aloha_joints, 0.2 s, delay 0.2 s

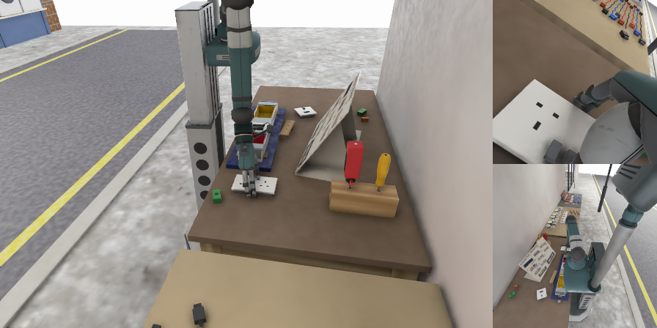R joints 78 69 109 -36 19, 189 -489 22, 21 -1 -98, -6 -100 0, 96, tips 15 -12 123, 24 104 125, 7 106 125. Torso joints 865. Base. Camera 302 -1396 688, -13 83 -54, 99 13 -3
[1.364, 1.201, 1.904, -0.636, 0.336, 1.00, 0.015, -0.012, 0.123, 0.024, 0.104, 0.125, 0.007, 0.106, 0.125, 0.865, 0.000, 0.000, 0.000]

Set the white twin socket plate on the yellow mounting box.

[1.364, 1.210, 1.898, -0.641, 0.337, 1.00, 0.015, -0.010, 0.124, 0.024, 0.103, 0.125, 0.007, 0.105, 0.125, 0.865, 0.000, 0.000, -0.001]
